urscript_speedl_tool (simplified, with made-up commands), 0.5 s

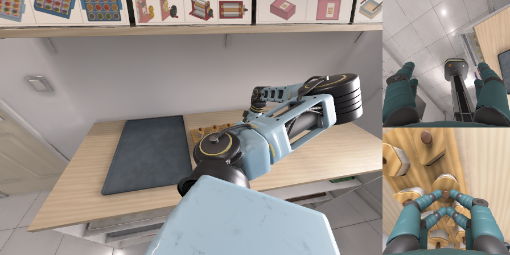R 320 495 528, -1 100 0, -11 0 -99, 10, tips 18 -14 131, 19 12 131, -19 6 129, -19 -6 129. L -529 266 -97, 0 100 0, 34 0 94, 112, tips 19 66 131, 19 -66 131, -19 -66 131, -19 66 131. Base. Head -70 42. Camera 578, 0 67 74, 100 0 0

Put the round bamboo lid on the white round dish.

right: speedl(in_tool([-0.001, -0.001, 0.022, 0.00, 0.00, 0.00]), a=5)
right: rq_move(255)
right: set_thumb([0.000, 0.000, 0.000])
right: set_index([0.000, 0.000, 0.000])
right: set_middle([0.000, 0.000, 0.000])
right: set_ring([0.000, 0.000, 0.000])
left: speedl(in_tool([0.000, 0.000, 0.000, 0.00, 0.00, 0.00]), a=5)
left: rq_move(0)
left: set_thumb([0.000, 0.000, 0.000])
left: set_index([0.000, 0.000, 0.000])
left: set_middle([0.000, 0.000, 0.000])
left: set_ring([0.000, 0.000, 0.000])
set_base([0.000, 0.000, 0.000])
set_head([0.00, 0.00])
